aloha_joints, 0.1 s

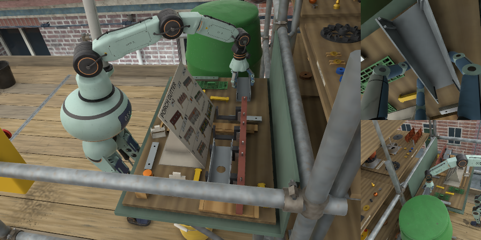R joints -24 67 47 -2 62 84, 614 286 59, -1 0 -100, 52 -85 -1, 68, tips 0 -29 146, 59 34 147, -25 14 147. Torso joints 310. Base. Camera 622 -947 879, -21 73 -65, 98 18 -11
[-0.426, 1.166, 0.820, -0.036, 1.079, 1.460, 0.48, 0.000, -0.029, 0.146, 0.059, 0.034, 0.147, -0.025, 0.014, 0.147, 0.310, 0.000, 0.000, 0.000]

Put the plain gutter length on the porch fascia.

[-0.426, 1.164, 0.822, -0.036, 1.077, 1.460, 0.37, 0.000, -0.025, 0.145, 0.052, 0.030, 0.148, -0.019, 0.014, 0.145, 0.310, 0.000, 0.000, 0.000]
